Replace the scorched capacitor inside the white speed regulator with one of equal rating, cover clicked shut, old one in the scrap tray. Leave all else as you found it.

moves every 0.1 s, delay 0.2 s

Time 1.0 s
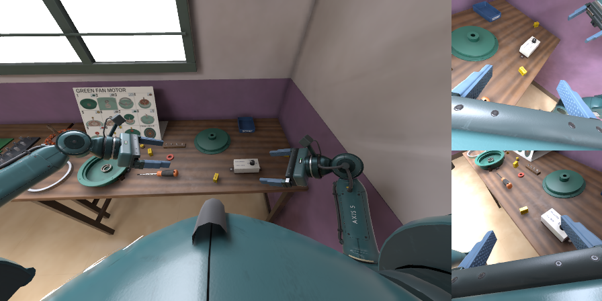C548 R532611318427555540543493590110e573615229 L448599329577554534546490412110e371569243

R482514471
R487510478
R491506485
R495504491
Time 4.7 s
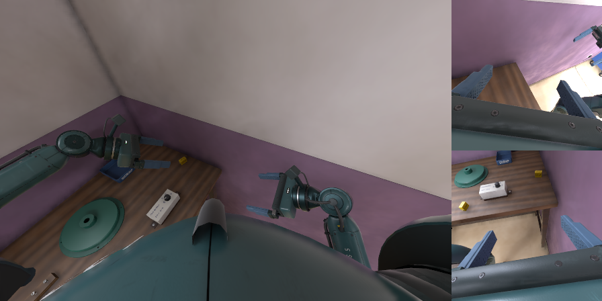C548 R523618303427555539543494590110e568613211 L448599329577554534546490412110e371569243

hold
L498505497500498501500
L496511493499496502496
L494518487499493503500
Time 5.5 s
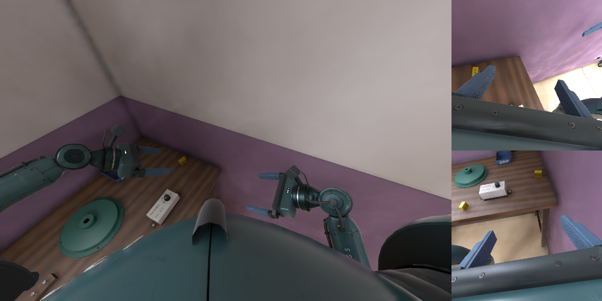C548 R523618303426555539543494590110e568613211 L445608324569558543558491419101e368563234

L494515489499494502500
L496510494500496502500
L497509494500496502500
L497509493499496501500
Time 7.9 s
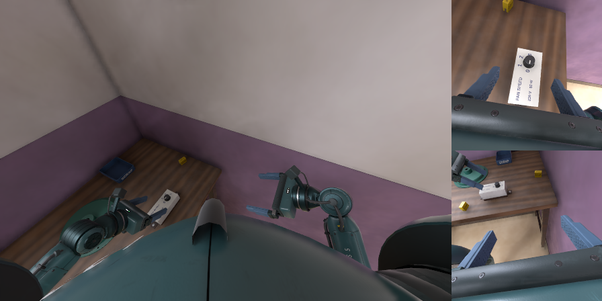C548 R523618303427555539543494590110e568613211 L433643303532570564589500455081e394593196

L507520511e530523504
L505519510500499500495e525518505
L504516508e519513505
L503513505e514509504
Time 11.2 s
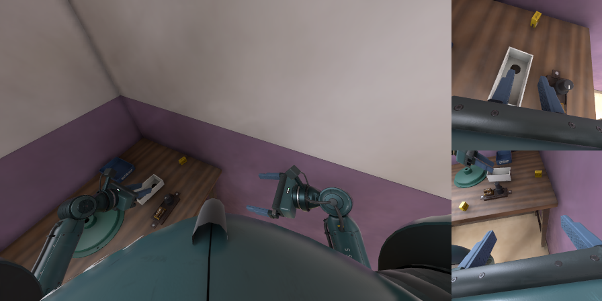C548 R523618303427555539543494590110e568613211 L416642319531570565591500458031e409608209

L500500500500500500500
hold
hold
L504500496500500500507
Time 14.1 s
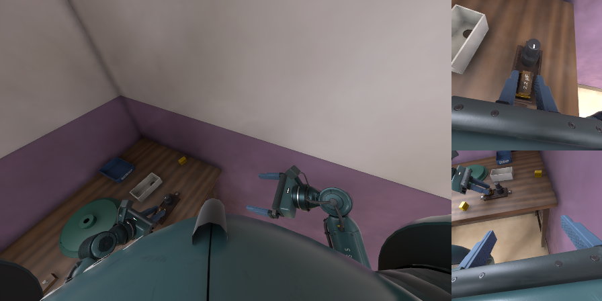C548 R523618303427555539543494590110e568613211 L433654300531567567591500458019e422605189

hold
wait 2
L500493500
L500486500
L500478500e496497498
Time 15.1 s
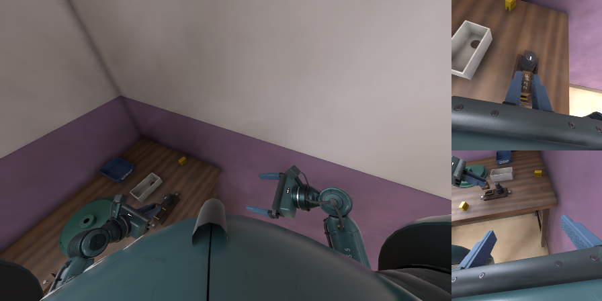C548 R523618303427555539543494590110e568613211 L431642302530567568591500460016e421605190

L458495534500491500500
L455501536500490500500
L454501536501489500500e487506534
L454501535501489500500
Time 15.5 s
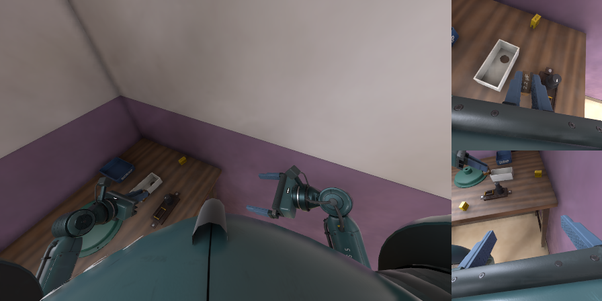C548 R523618303427555539543494590110e568613211 L415638315522567571596500471016e416609202

L454501535500490501500
L454501535500490501500
L453501535500489501500
L453501535500489501500
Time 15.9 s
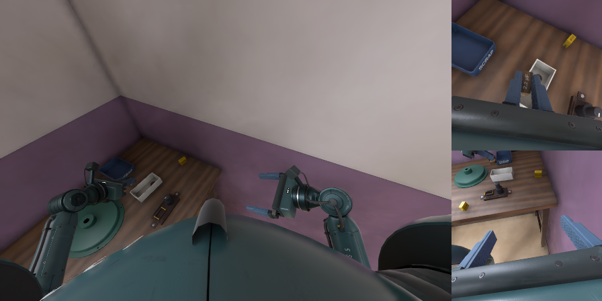C548 R523618303427555539543494590110e568613211 L395639330511567574599500485016e410610218

L454501535500489501500e488494540
L454501535500489501500
L454502534500489500500
L459504530500491500500
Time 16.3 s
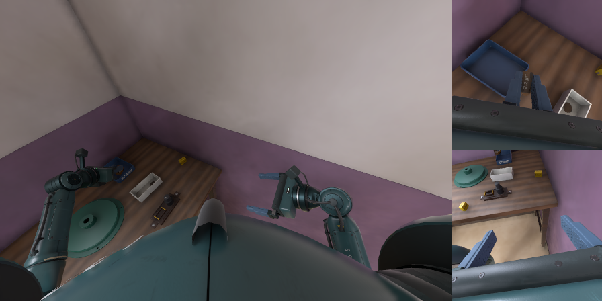C548 R523618303427555539543494590110e568613211 L376639345499567574600500501016e405608235

L466507524500492501500
L480511514500495501500
L492514506
L499510501
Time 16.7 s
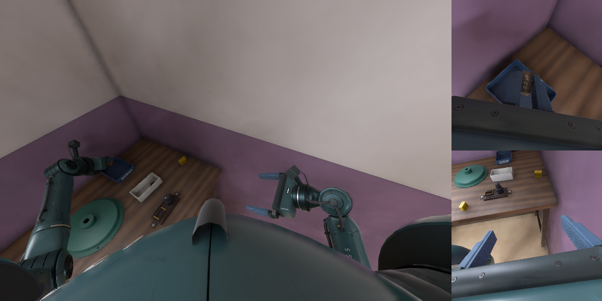C548 R523618303427555539543494590110e568613211 L362642355491567574599499512016e403603249

hold
hold
hold
L503503496
L506507492
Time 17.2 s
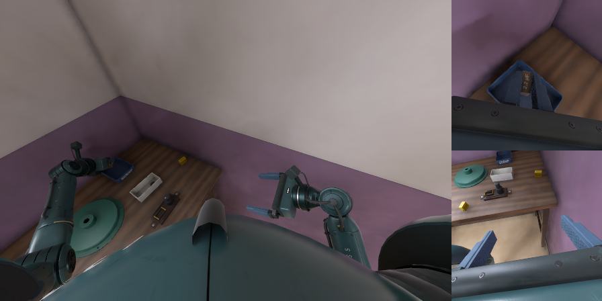C548 R523618303427555539543494590110e568613211 L361644356491567574599500512016e403603250

L507513490
L506516491
L504519494
L502518498
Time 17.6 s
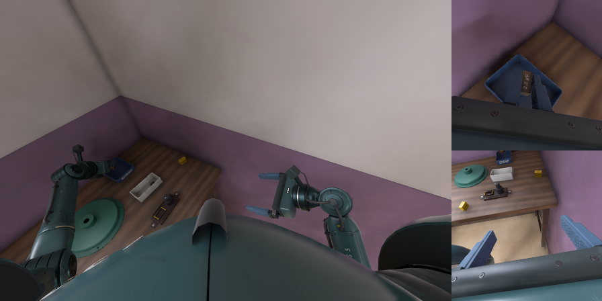C548 R523618303427555539543494590110e568613211 L364648353491567574599500512016e405606246

L500514500
L500509500
L500505500
hold
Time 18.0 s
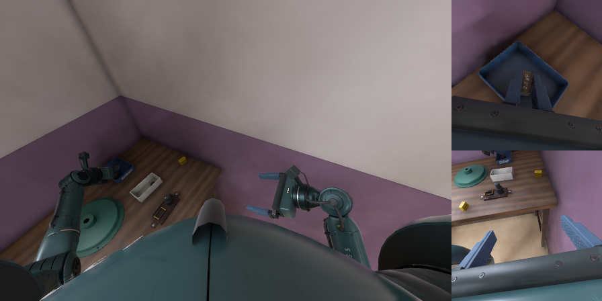C548 R523618303427555539543494590110e568613211 L364655351491567574599500512016e407606247

hold
L500500500500500500519
hold
hold
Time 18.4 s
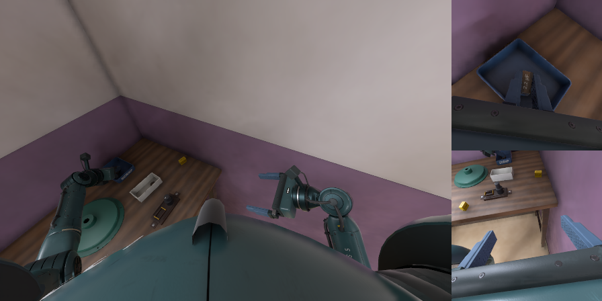C548 R523618303427555539543494590110e568613211 L364656352491567574599500512017e407606247

hold
L500499500
L500492500e496499496
L501484500
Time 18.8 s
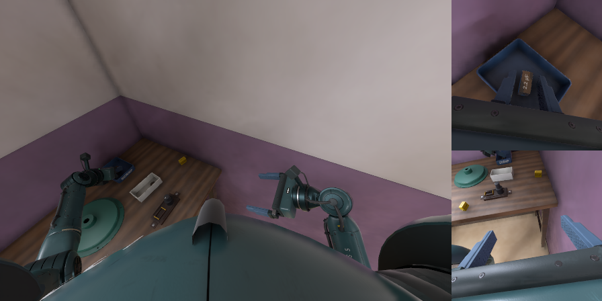C548 R523618303427555539543494590110e568613211 L365656352491567574599500512035e407606247

L505473501500501500500
L514468503500504500503
L533475506500514500500
L553488509500524500500
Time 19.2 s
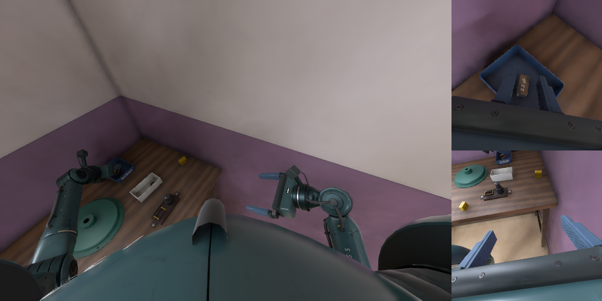C548 R523618303427555539543494590110e568613211 L366647352492567574599500511035e405606245

L564497510499530500500
L568499511499531500503e499496511
L569500511500531500500
L568501509500531499500
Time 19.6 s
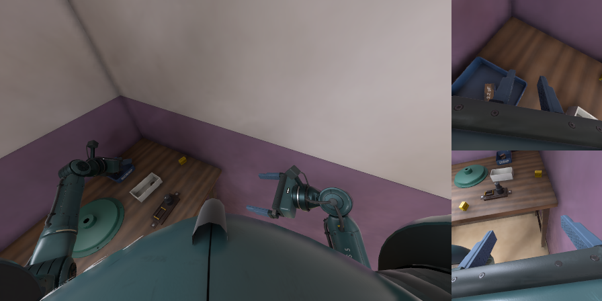C548 R523618303427555539543494590110e568613211 L388642356517567572597500476041e405605246

L568501509500530499500
L565501508500529500500
L556503507499524500500
L545506506499517500503
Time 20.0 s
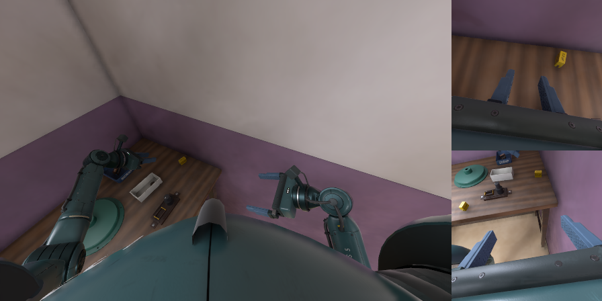C548 R523618303427555539543493590110e568613211 L418642360547567557577500437041e409603257

L531509504500509500500
L518509502
L508506501
hold
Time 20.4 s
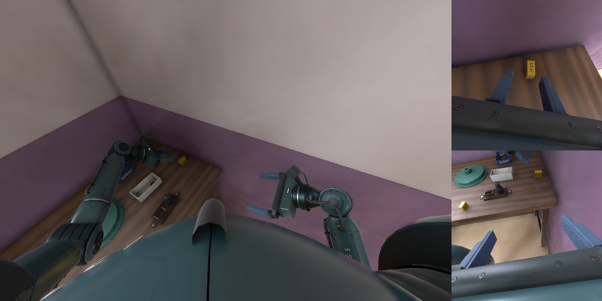C548 R523618303427555539543494590110e568613211 L435645362558568546562500421044e414602263

hold
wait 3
L503503502500498500500
L507506504500495500496
L512509506500491500500
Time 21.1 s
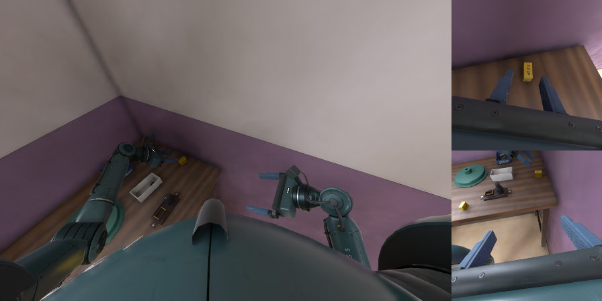C548 R523618303427555539543494590110e568613211 L436646363558567546562500422044e415603263

L514512508500489500497
L513514509500491500500
L510515508500494500496
L507514506
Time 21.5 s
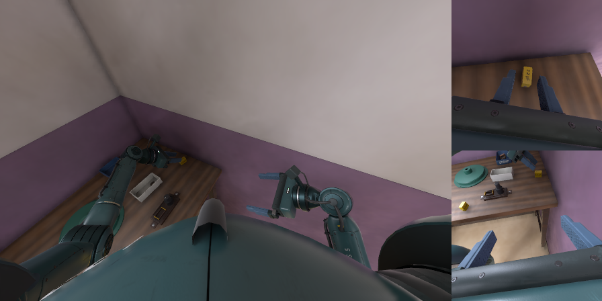C548 R523618303427555539543494590110e568613211 L441651365552567553572500430037e420605262

L505513505
hold
L501503501
L499500500
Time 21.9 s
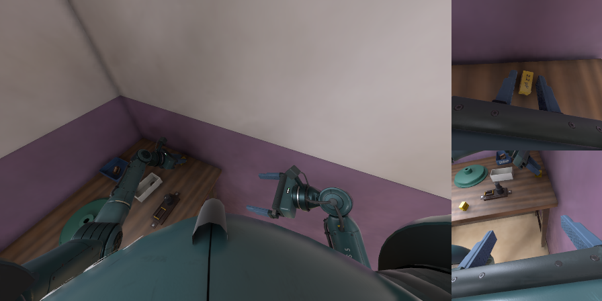C548 R523618303427555539543494590110e568613211 L444656368550568555574500433033e423605264

L499500500500500500466
hold
hold
hold
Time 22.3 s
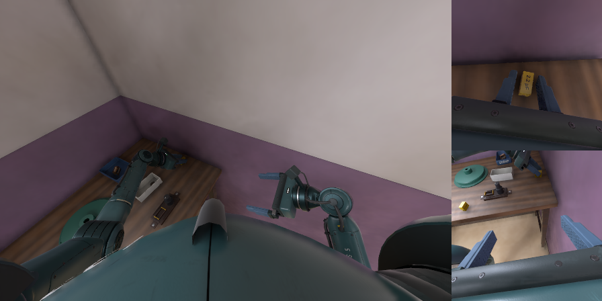C548 R523618303427555539543494590110e568613211 L444657368550568555574500433025e423605264

hold
hold
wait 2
L500494500
L501486500
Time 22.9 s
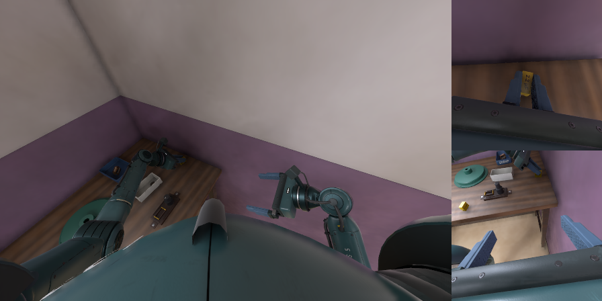C548 R523618303427555539543494590110e568613211 L444657368550568555574500433016e423605264

L501476499
L501468497
L499463488500499500500e487504485
L497465477500498502500
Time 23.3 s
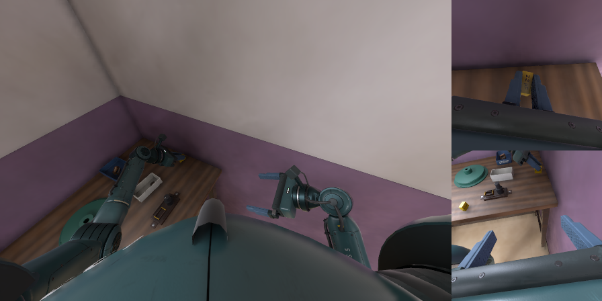C548 R523618303427555539543494590110e568613211 L444647368549568555574500433016e421605262

L495478463500496503500
L494491454501494504500
L493499450501494504500
L493501449500494504500
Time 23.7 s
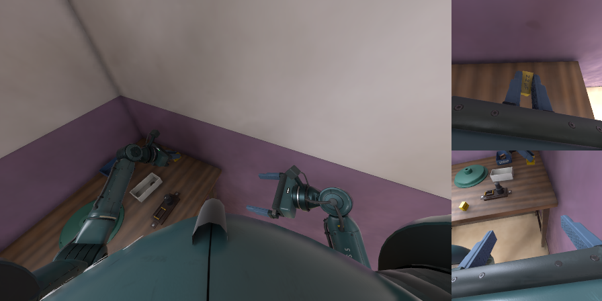C548 R523618303426555539543494590110e568613211 L441637353542569558579504438016e416610247

L492502450500494504500
L492502450500494504500
L492501449500494504500e499497445
L492501449500493505500e501493444
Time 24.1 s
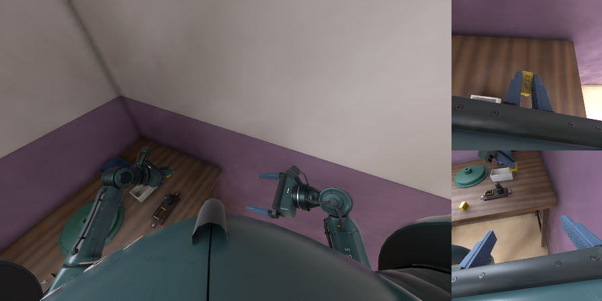C548 R523618303426555539543494590110e568613211 L438637332532571562583510446016e415613224

L491502450501493505500e505490444
L492502451501494504500e512488445
L494506457501495504500e525490451
L496512466500496503500e529491461
